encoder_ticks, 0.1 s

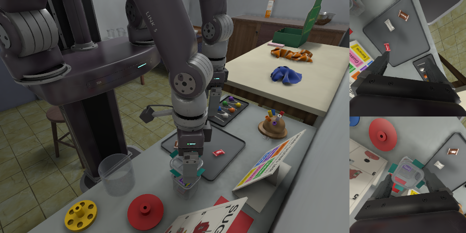R joints -14 33 29 90 0 27 -24, 451 -90 114, 1 0 -100, -63 78 -1, 82. L joints -10 21 28 111 1 20 52, 383 131 147, 0 -1 -100, -69 72 -1, 94. Torso joints 619. Base. Camera 608 -345 468, -49 64 -59, 80 60 0
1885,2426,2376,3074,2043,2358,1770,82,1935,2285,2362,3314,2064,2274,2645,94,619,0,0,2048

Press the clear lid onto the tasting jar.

1886,2432,2378,3071,2043,2354,1766,71,1935,2285,2362,3314,2064,2274,2645,94,619,0,0,2048
